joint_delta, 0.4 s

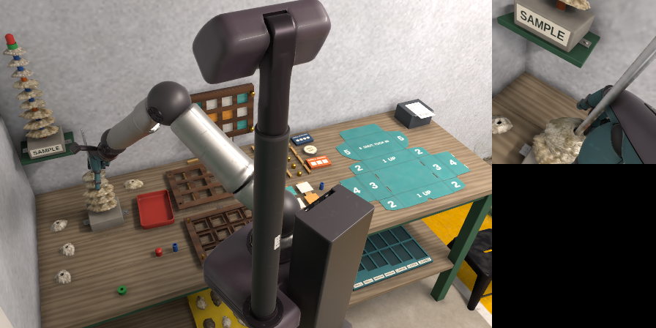R joints -21 52 -9 80 0 8 38, 709 182 195, 8 28 -96, 97 -25 0, 67, tips 15 -9 124, 15 103 124, 6 43 73, -10 40 64, -22 40 56. Torso joints 810. Base. Camera -425 540 1152, 57 -52 -64, -67 -74 1

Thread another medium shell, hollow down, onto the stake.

R500500500500500500500504t500497499i500503500m500501502r500500502l500500502
